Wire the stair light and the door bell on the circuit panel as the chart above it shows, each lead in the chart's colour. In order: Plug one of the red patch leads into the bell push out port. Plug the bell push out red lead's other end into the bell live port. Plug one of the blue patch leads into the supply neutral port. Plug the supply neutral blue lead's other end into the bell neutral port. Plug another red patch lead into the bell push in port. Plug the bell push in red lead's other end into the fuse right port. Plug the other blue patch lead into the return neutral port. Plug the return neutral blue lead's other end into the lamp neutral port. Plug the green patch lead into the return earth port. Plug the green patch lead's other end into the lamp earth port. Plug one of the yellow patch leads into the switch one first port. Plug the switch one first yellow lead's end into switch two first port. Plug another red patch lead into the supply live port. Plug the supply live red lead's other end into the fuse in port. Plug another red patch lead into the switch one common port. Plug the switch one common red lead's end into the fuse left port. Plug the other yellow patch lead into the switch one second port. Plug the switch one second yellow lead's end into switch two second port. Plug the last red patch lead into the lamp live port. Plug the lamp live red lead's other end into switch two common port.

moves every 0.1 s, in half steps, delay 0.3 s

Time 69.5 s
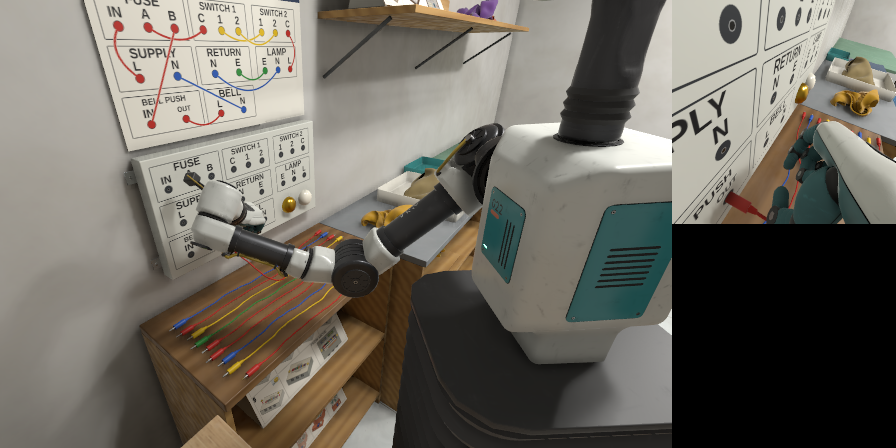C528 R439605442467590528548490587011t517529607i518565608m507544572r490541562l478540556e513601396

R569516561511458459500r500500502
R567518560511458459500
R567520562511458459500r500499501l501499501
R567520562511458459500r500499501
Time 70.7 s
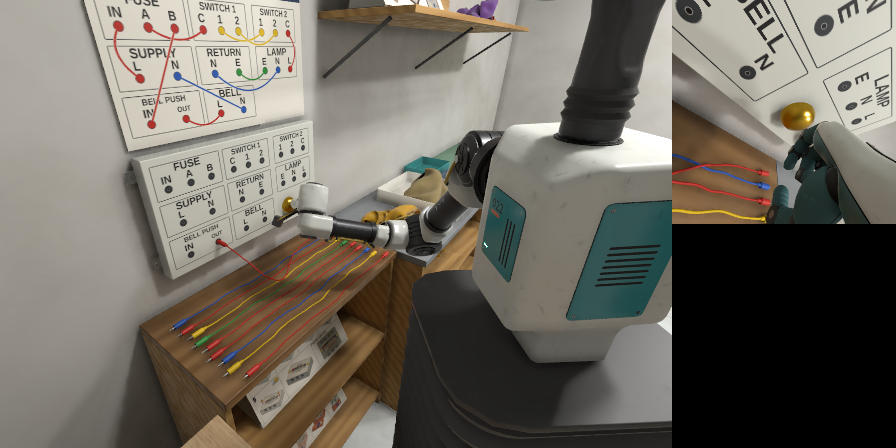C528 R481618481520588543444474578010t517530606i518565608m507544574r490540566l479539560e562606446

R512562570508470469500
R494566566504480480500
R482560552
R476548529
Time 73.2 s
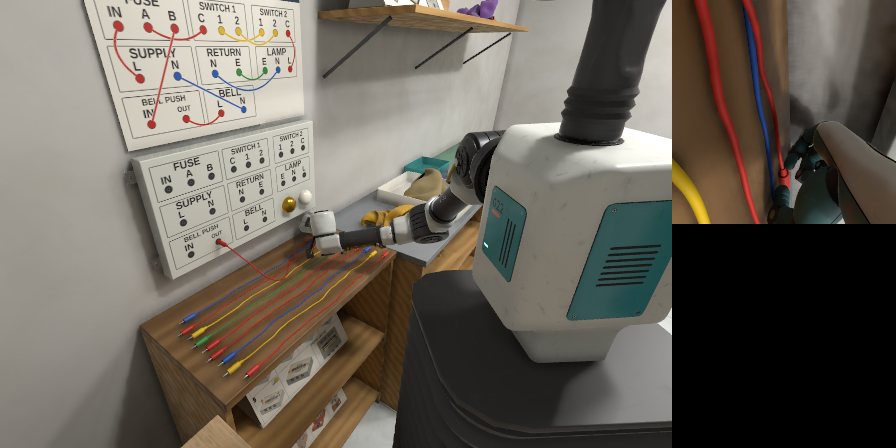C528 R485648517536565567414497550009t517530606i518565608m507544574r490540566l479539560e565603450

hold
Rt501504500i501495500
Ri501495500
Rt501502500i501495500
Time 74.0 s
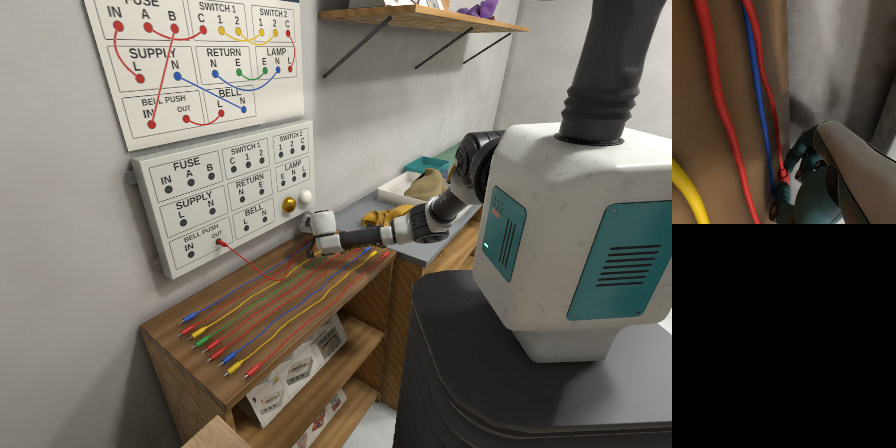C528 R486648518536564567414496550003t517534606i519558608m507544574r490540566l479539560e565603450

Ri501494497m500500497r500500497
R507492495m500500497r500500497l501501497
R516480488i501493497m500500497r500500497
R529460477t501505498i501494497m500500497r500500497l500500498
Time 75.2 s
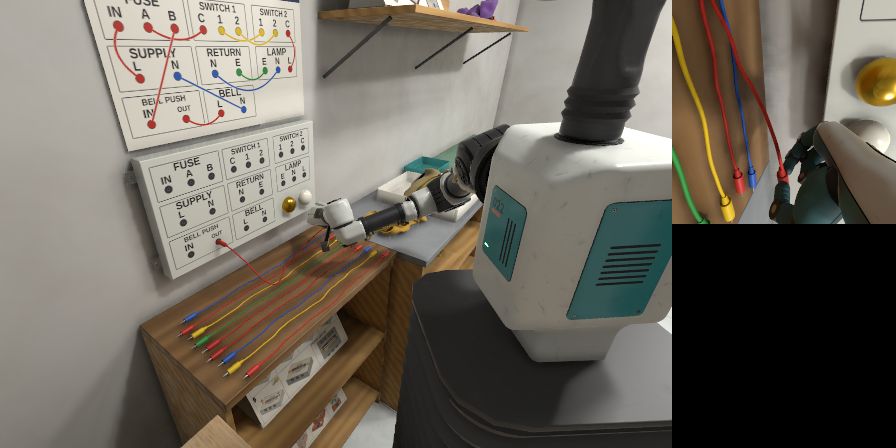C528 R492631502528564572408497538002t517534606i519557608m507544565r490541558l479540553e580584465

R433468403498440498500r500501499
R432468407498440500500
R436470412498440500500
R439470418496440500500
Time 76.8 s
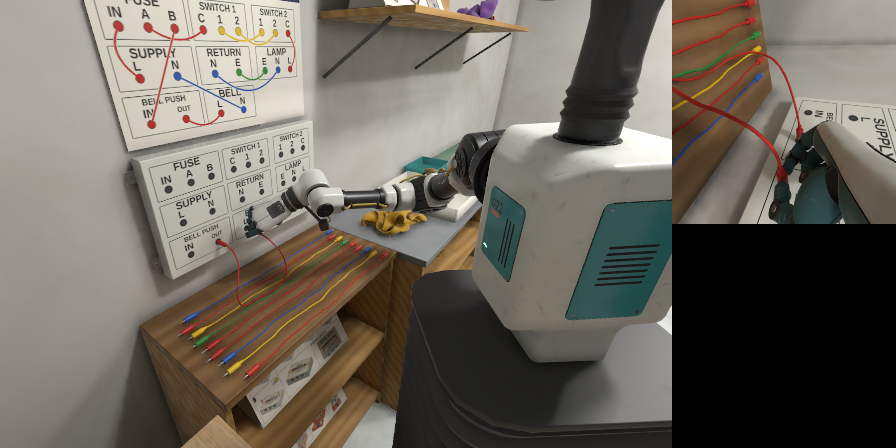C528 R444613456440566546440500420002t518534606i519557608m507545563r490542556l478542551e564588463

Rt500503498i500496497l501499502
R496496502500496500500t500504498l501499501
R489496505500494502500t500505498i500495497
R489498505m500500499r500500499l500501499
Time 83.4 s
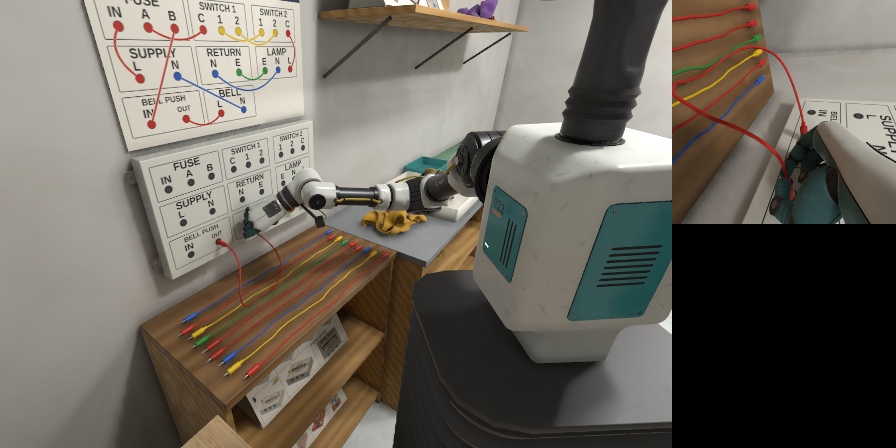C528 R442614457440569540444499417000t518536605i519556607m506543568r490540559l479540554e562586464

R524448447471522492500r500500502
R523474440461530489500l500500502
R521496440455536487500
R521508440453538486500
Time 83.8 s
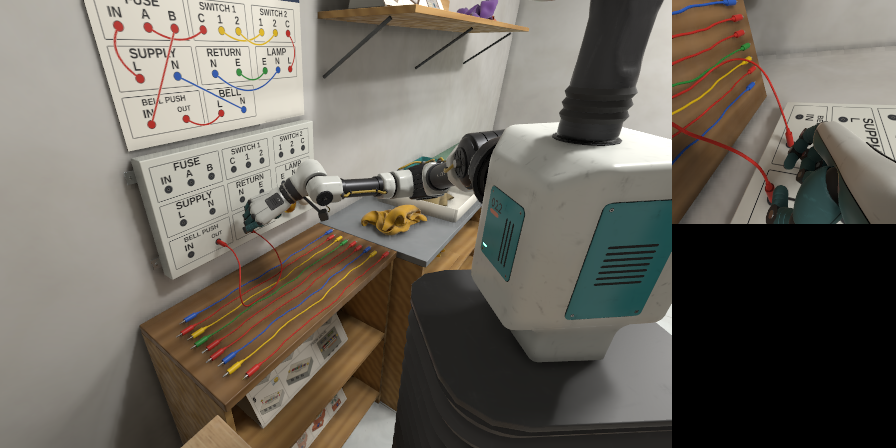C528 R445606453442572539441496420010t518529607i518565608m506543571r490540565l479540557e564577469

R519518442455538489500l500499501
R519522442455538489500
R519526442455538489500
R517528442455538487500l501500500
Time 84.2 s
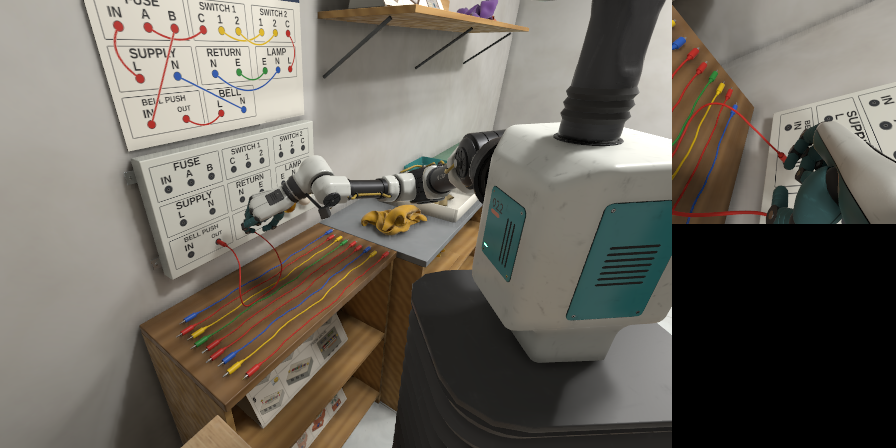C528 R450605441456586527423480439010t517529607i517565608m506543574r490540566l478540559e564584465

R515532443455538487500
R513534443455538489500
R511536445455540489500
R507538444457540489500
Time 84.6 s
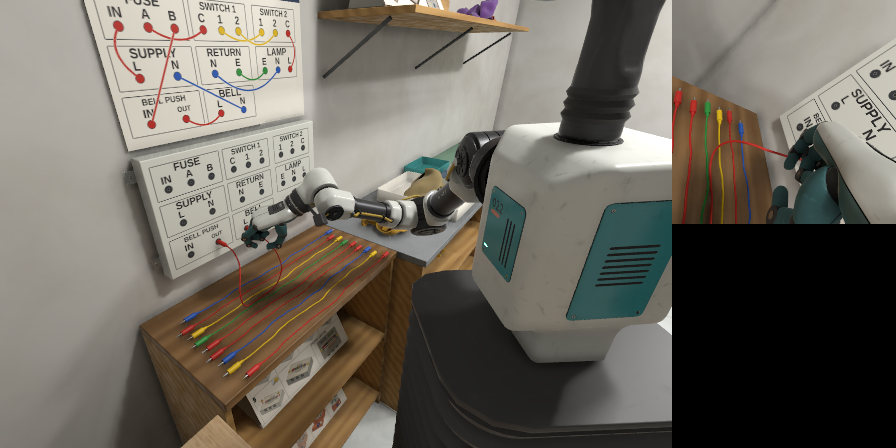C528 R454611429469595508409472470010t517529607i517565608m506543574r490540566l478539559e563601452

R501540444457540489500
R494542445457540489500
R484546446459542491500
R472552450461544493500
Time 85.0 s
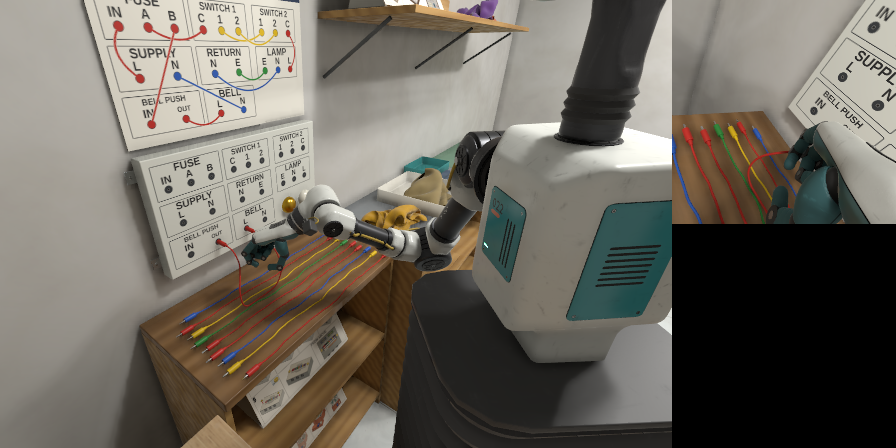C528 R457619417475596485403476505010t517529607i517565608m506543574r490540566l479539559e563615432

R445562455466546496500
R421566466472546497500
R396560490482534500500
R383548518492522501500
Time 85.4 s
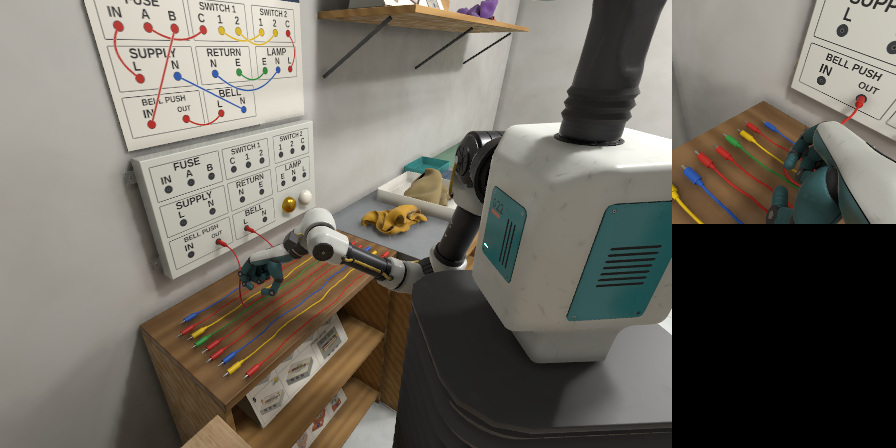C528 R453629405474590464409489539010t517529607i517565608m506543574r490540566l479539559e561623409

R386530545
R403512557
R427500558
R450494548
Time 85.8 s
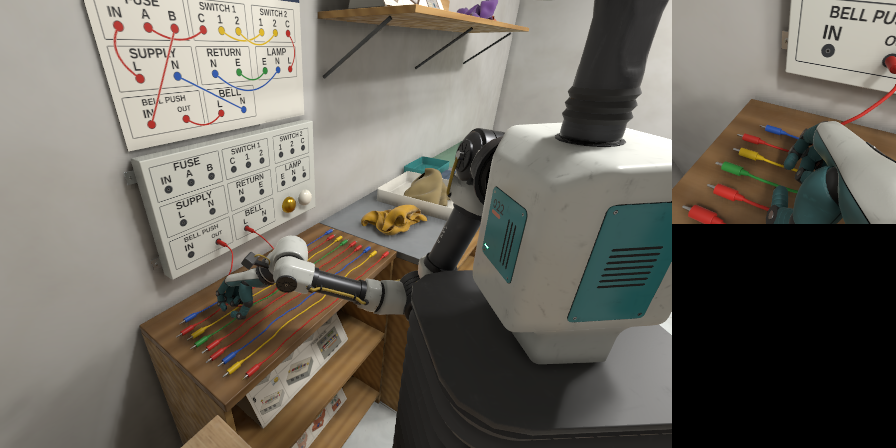C528 R434641403465584459421497561010t517529607i517565608m506543574r490540566l479539559e548621397

R474492529
R491492511
R500494502
hold
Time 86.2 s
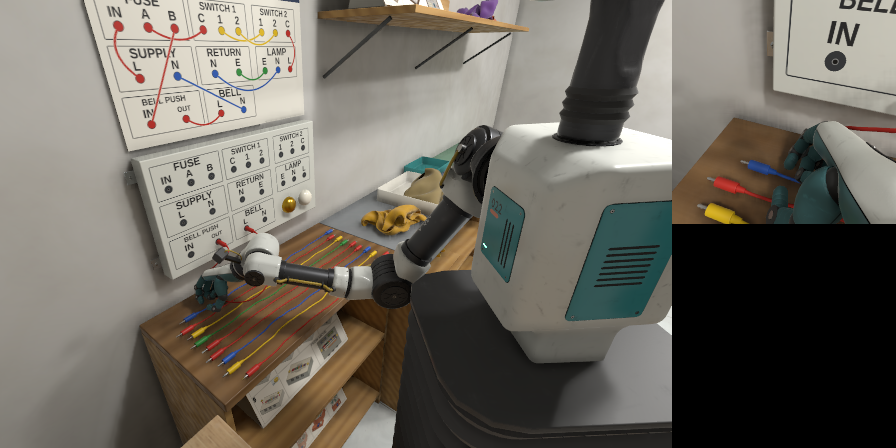C528 R417643413465584459422498562010t517529607i517565608m506543574r490540566l479539559e533615404

Rm499501500
hold
R500498496
R490502483
R479508469
R476514465
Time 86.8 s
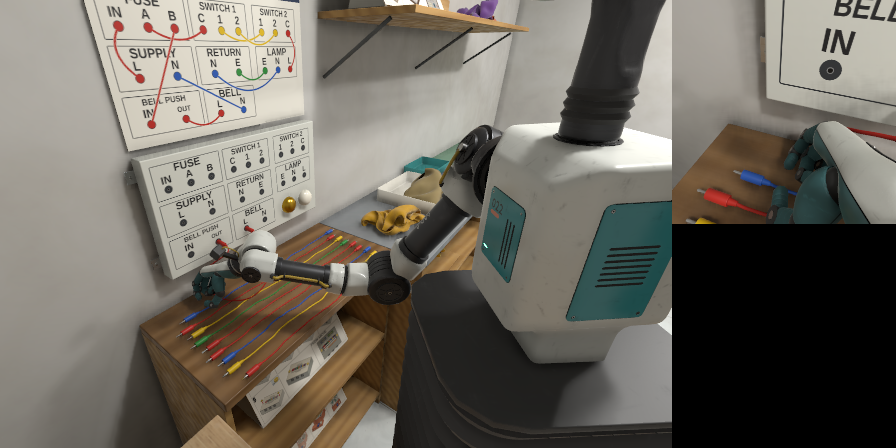C528 R416643415464584460422497562011t517529607i517565608m506544574r490540566l479539559e532614405

R477518469
R486520478m501500500
R493518487
hold
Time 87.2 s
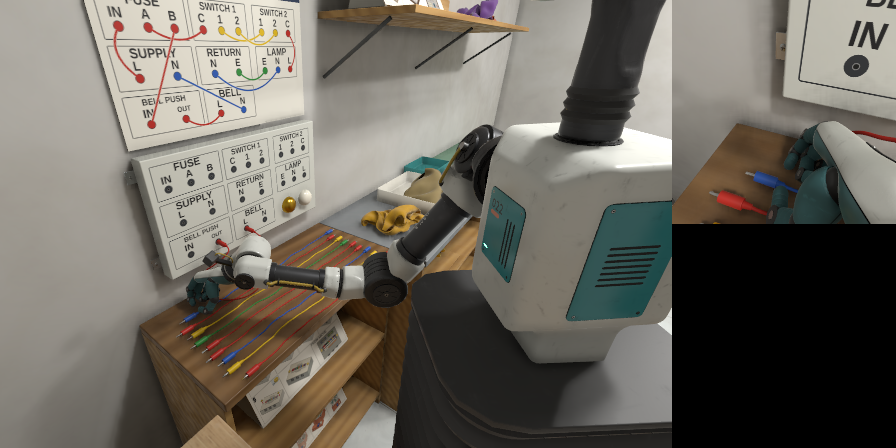C528 R412646410465584459422497562011t517529607i517565608m506544574r490540566l479539559e528612400

R500502498
Rt500501500
hold
R502498498
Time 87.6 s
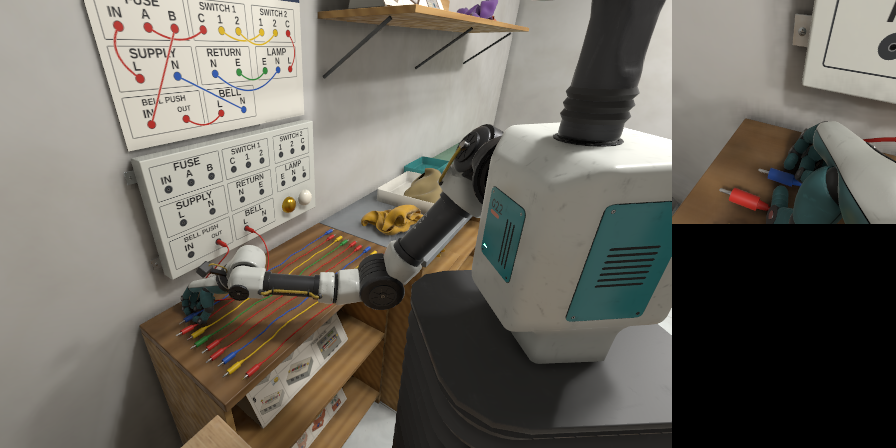C528 R410649408464584460422497562011t517529607i517565608m507544574r490540566l479539559e527612398

hold
hold
R502500498t500500499
hold
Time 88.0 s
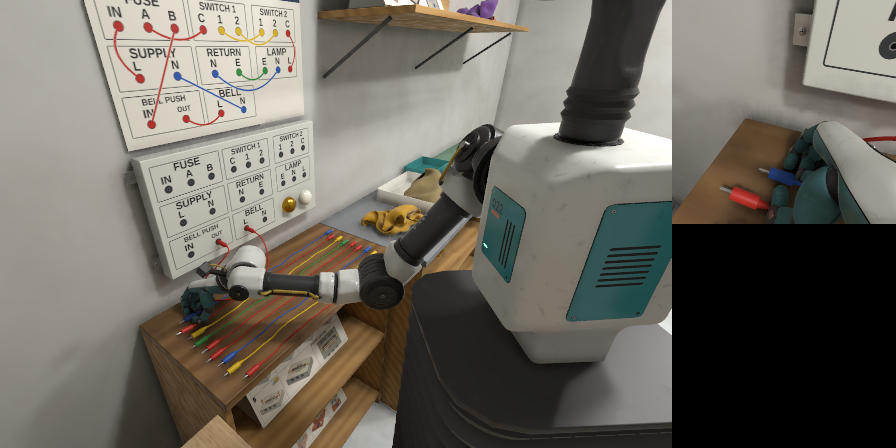C528 R410649408464584460422497562010t518529607i517565608m507544574r490540566l479539559e527612398

hold
R500500498
Rm499500500
Rt499500501
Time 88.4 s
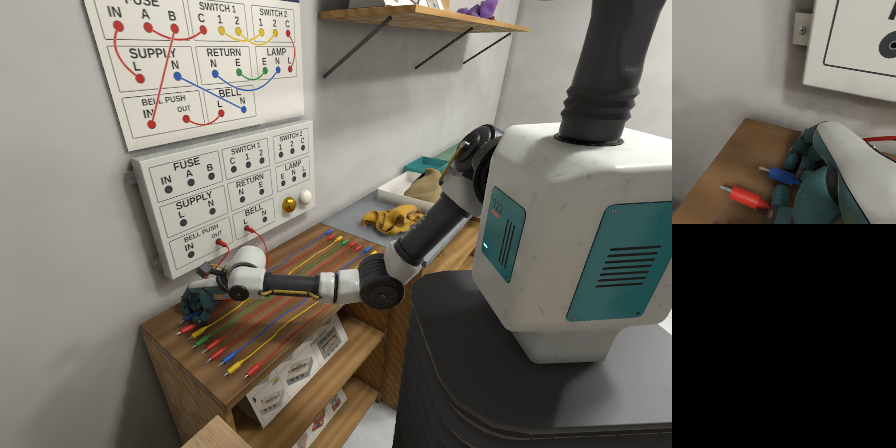C528 R410649408464584460422497562010t518530606i517565608m507544574r490540566l479539559e527612398

hold
hold
hold
R502500498
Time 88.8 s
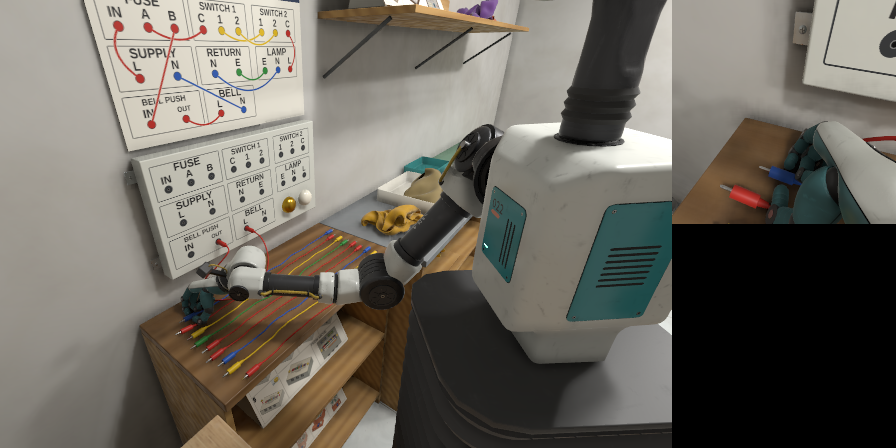C528 R410649408464584460422497562010t518530606i518565608m506544574r490540566l479539559e526612398

Rt499501501i500499500
Rt500505500i501495500
hold
Ri501495500
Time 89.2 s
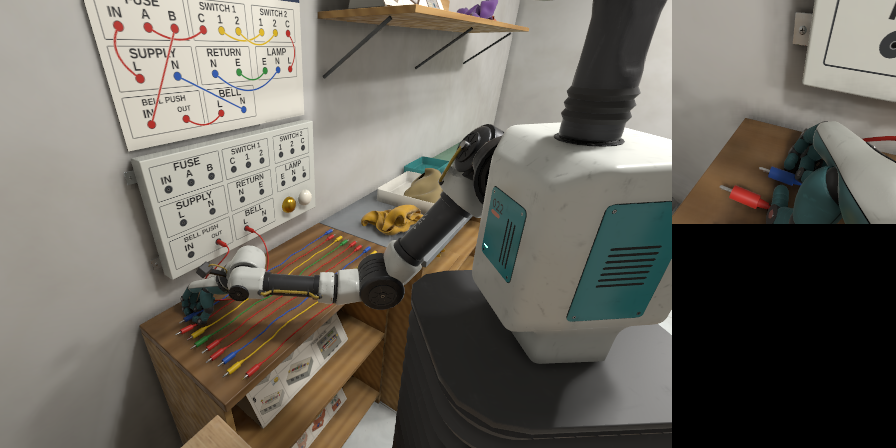C528 R410649408464584459422497562010t518530606i518565608m506544574r490540566l479539559e526612398

Ri500495500
Ri500495500
Rt499498500i500499499
Rt500502499i501496498m500500499r500500499
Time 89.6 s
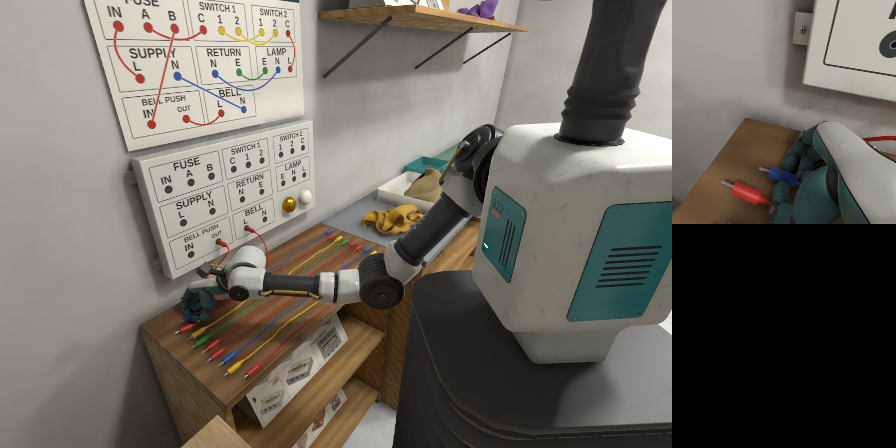C528 R410649407464584459422497562004t518533606i519560608m506544574r490540566l479539559e526612398

Rt500505498i501494497m501500497r500500497l500500498
Rt500506498i501493497
Rm500500497r500500497l501500497
R502486498m500500497r500500497
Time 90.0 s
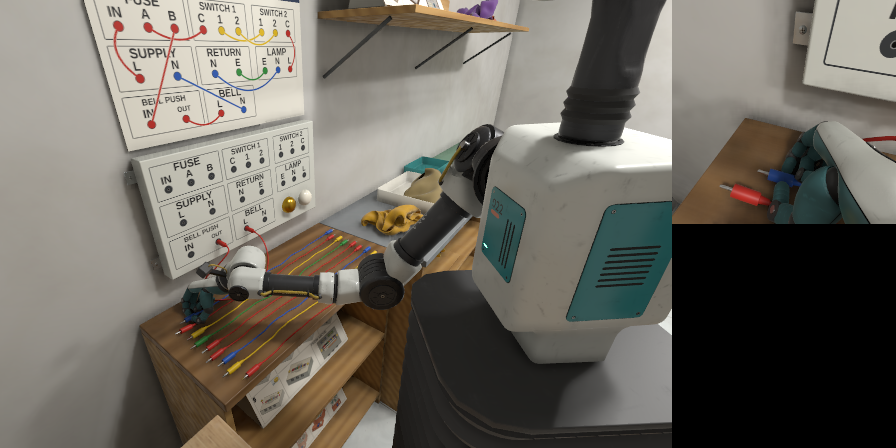C528 R410649408464584460422497562003t518533606i519558608m506544573r490540566l479539559e526612398

R504470496t500506497i501494497m500500497r500500497l501501498
R511444491500500502500t500505498i501495498m500500497r500500497l500500498
R522424484t500503499i501496499m500500497r500500497l500500498
R537404480t500502499i501497499r500501498l500500498
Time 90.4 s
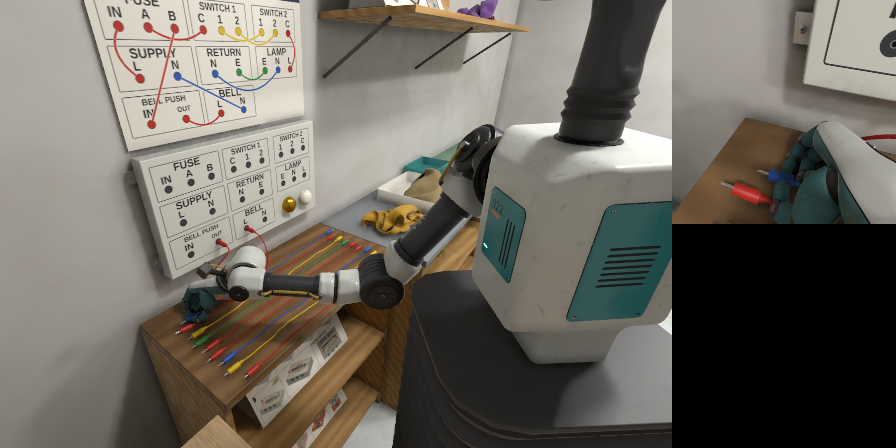C528 R410649407465584460422497562001t518534606i519556607m506544570r490540563l479539556e527612398

R549390478t500503499m500501499l500501499
R559380481500502500500i500495498
R562374487502508498500t500504498i500495497m500501499r499501499l500501499
R560376501502522498500t500505498i501494497m500500498
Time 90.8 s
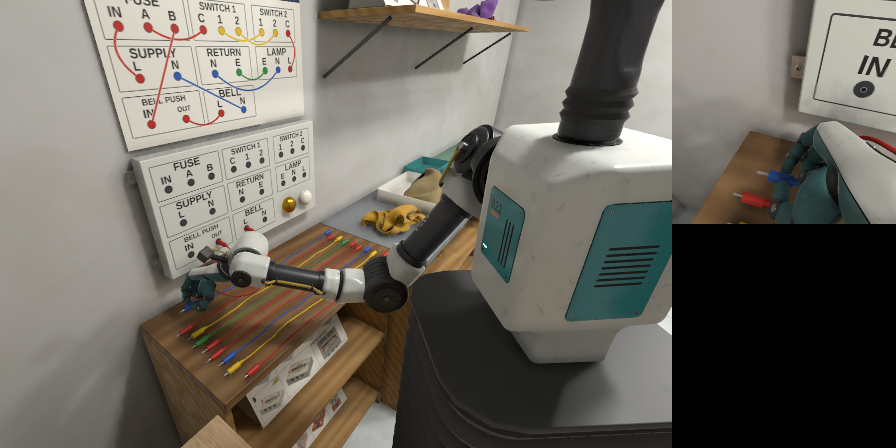C528 R414636405464584460422496562001t518534606i519557608m507544566r490540559l479540554e529613398

R557380515502536496500t500506497m500500498r500501498l500501498
R549396530504548496500t500507497i501493496r500501498
R537416541507554495500
R527438543507558495500m500501499r500501499
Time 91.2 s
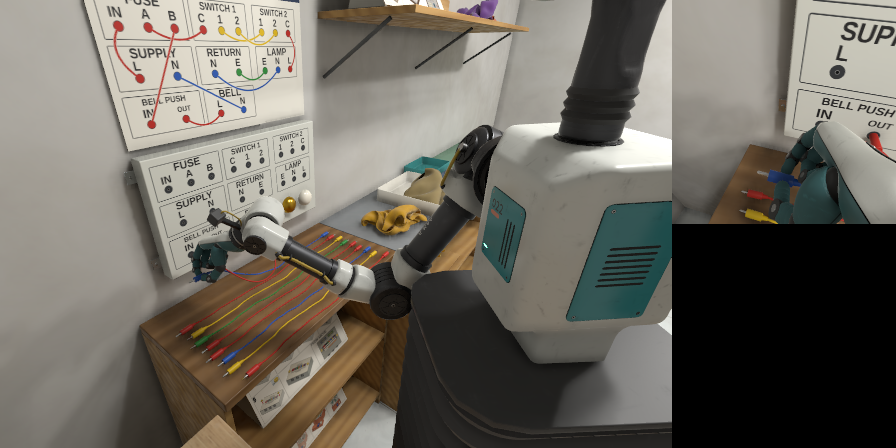C528 R427609404460585465429496570001t518534606i519556608m507545564r490541558l478541553e530614391

R521452545506558497500t501507497r500501499
R517464542508558497500
R516472538510560497500
R512478532512560497500
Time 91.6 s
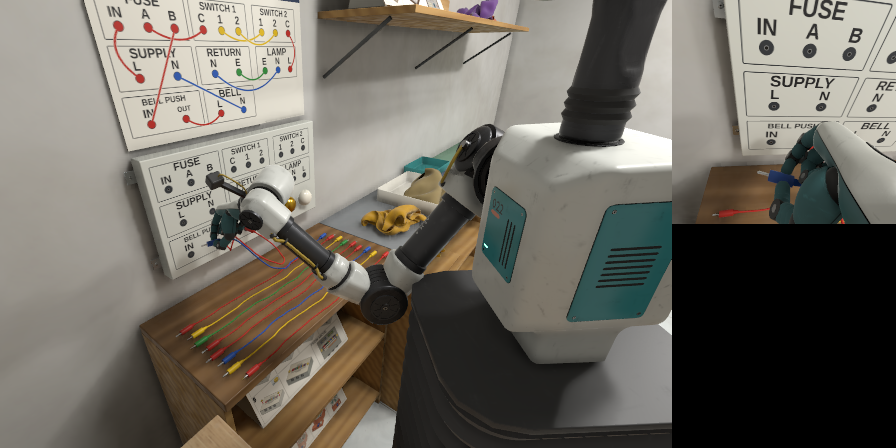C528 R434595412453586481455495589001t517534606i519556608m507545563r490542556l478541551e524610386

R513484526512558497500
R512488522514558500500
R512492518514558500500t500506497i501494497
R508496517514556500500t500505498i501495498
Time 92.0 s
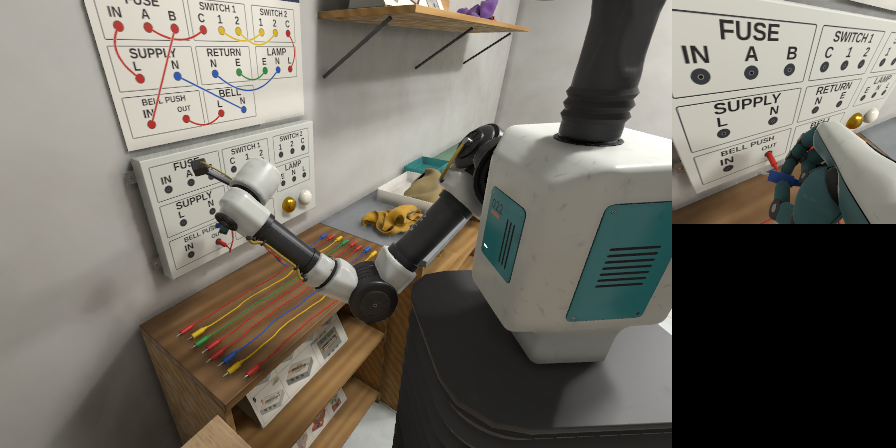C528 R437590421452588506494490599002t517534606i519556608m507546563r490543556l478541551e519605382

R502500518514556500500
R489504527512550499500t501505498
R474506535508540499500t501506498i501494497
R465510540504526498500t501506497i501493496
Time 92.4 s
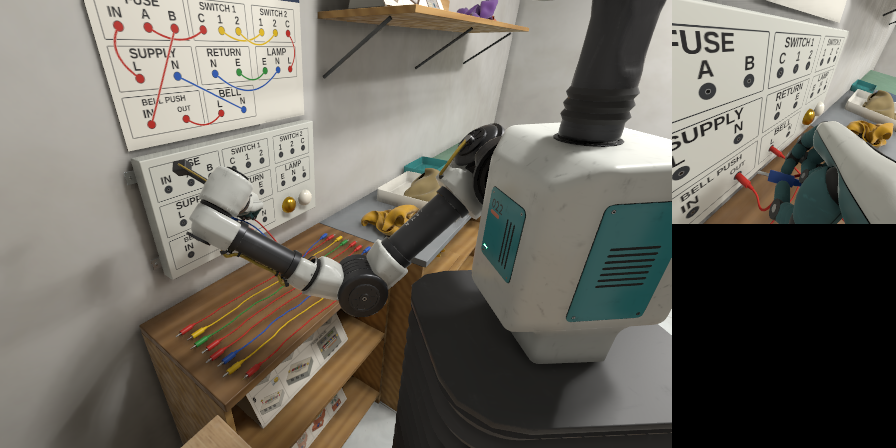C528 R439588426461586532534481592002t517534606i519556608m507546563r490543556l478541551e513600381

R464510536t501507497
R475506523
R489500509
Rt500506497i501494497
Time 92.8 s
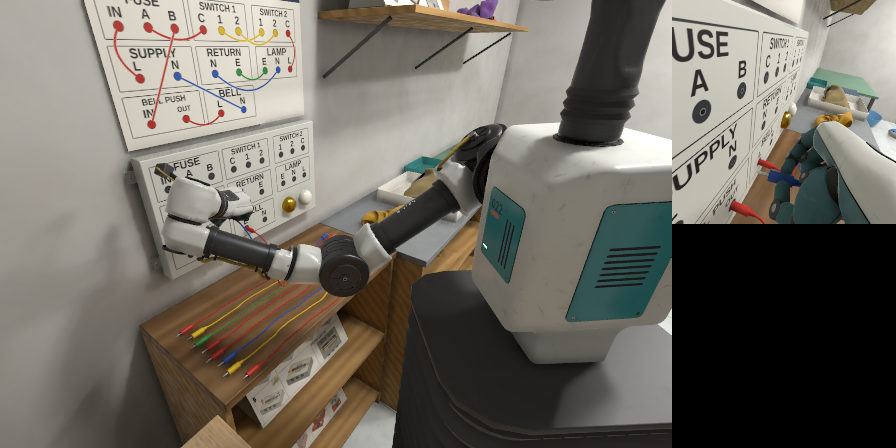C528 R434591435474584548559474577002t518534606i518556608m507546563r490543556l478541551e503589388

Rt500504498i501496498
Rt500503498i501497498m500499502r500500502l500500501
R502496498m500499503l501499502
Rt500503499r500499502
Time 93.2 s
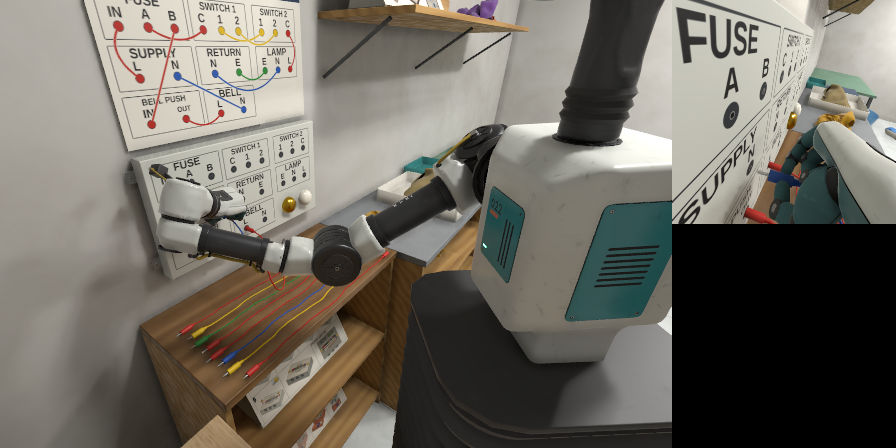C528 R431592437474584548559474577002t518534606i518556608m507546563r490543556l478541551e502588389

Rm500499502r500499502
hold
hold
hold
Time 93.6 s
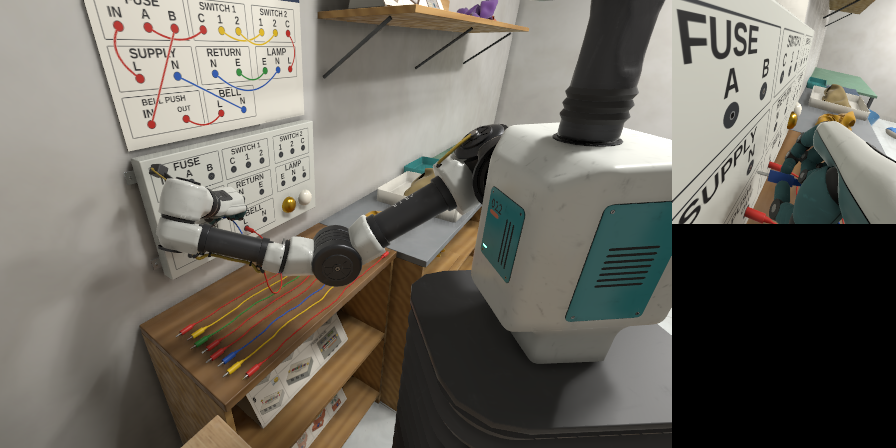C528 R431592437474584548559475577002t517534606i519557608m506544565r490542558l479541553e502588389

hold
hold
hold
R500498500500510500500
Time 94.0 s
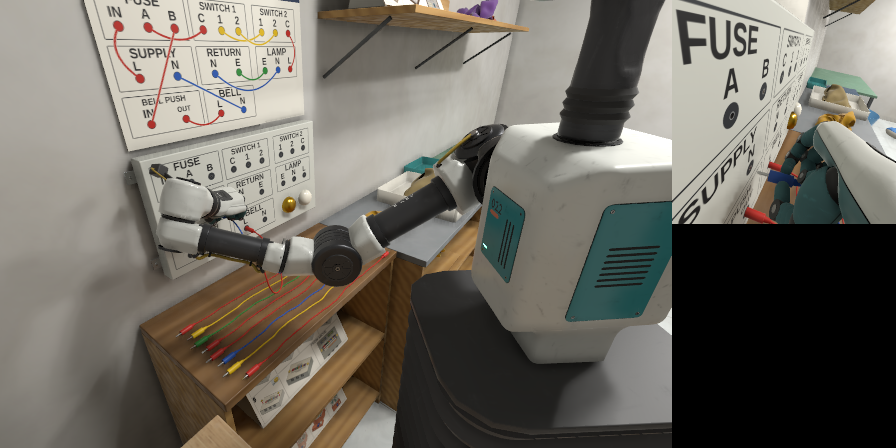C528 R431592437474584548559475577001t517534607i519557608m507544566r490541559l479540553e502588389

R500500502500520502500
R498498504500516502500
R496498504
R496496504500502500500
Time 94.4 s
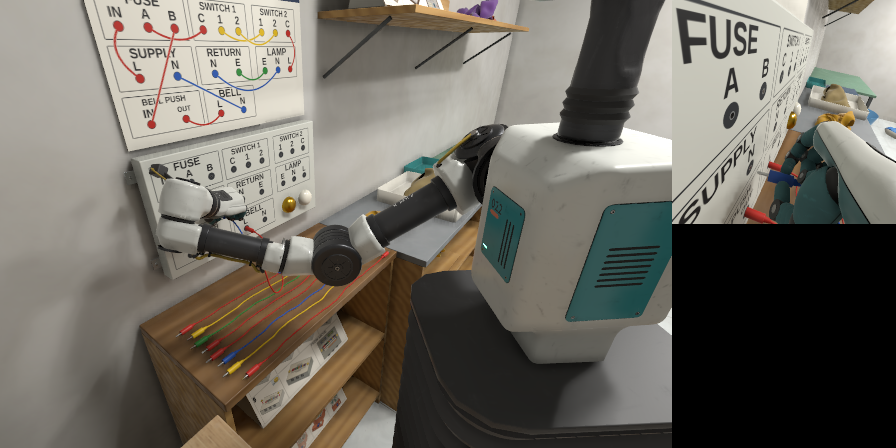C528 R431592437475584548560475576001t517534607i519557608m507544566r490541559l479540553e502587389

R498494504
R498494504
R496496504
R496496502
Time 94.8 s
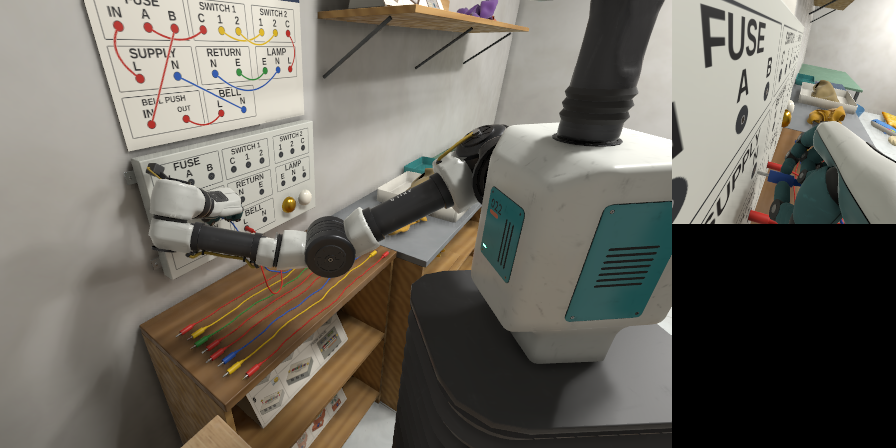C528 R430592438478584550566475571001t517534607i519557608m507544566r490541559l479540553e499583390

R498496502
R500496500
Rt501504498
Rt502505497i500495498m500501499r500501499
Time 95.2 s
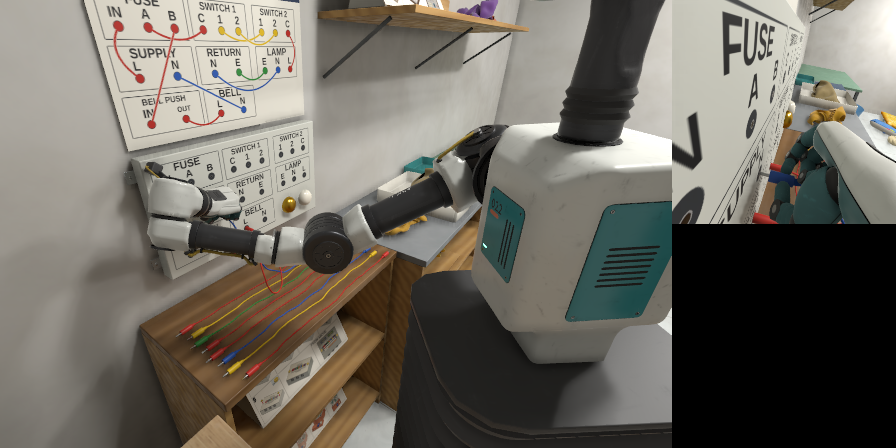C528 R429592439478584550566475571001t517534606i519557608m507544566r490541559l479540553e498582390

Rt502506497m500501498r499501498l500501499
hold
R500496500500502500500t502511495i502490495
R498494500502506502500t503517491i503484491
